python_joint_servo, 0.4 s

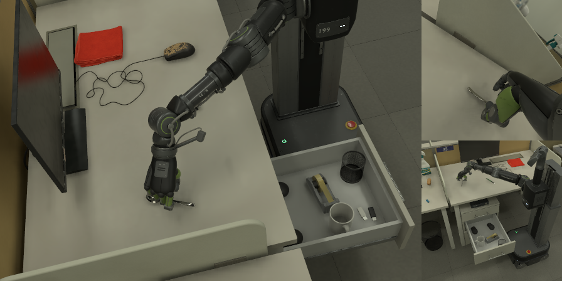R joints 107 29 -64 39 -99 54 131, 540 -583 470, 0 0 -100, 92 -40 0, 19, tips 19 27 97, 20 74 98, 6 50 71, -12 46 64, -26 44 58. Torso joints 577. Camera 1203 -470 1542, -61 1 -79, 19 97 -13
arm.servo_j([1.867, 0.503, -1.118, 0.679, -1.732, 0.945, 2.292])
arm.gripper.move(0.019)
arm.move_thumb(0.019, 0.027, 0.097)
arm.move_index(0.020, 0.074, 0.098)
arm.move_middle(0.006, 0.050, 0.071)
arm.move_ring(-0.012, 0.046, 0.064)
arm.move_little(-0.026, 0.044, 0.058)
torso.move(0.577)

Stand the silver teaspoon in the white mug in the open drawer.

arm.servo_j([1.799, 0.517, -1.066, 0.673, -1.695, 0.891, 2.257])
arm.gripper.move(0.020)
arm.move_thumb(0.019, 0.026, 0.097)
arm.move_index(0.020, 0.075, 0.097)
arm.move_ring(-0.012, 0.046, 0.063)
arm.move_little(-0.026, 0.044, 0.057)
